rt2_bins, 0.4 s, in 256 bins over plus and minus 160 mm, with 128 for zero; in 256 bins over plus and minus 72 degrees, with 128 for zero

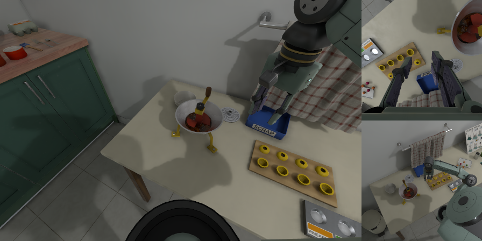R 536 -217 269, 0 0 -100, 83 56 0, 41. Base. Camera 235 2 556, 68 2 -73, 3 -100 0

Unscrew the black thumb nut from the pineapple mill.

0 169 179 114 128 127 89 169 128 128 128
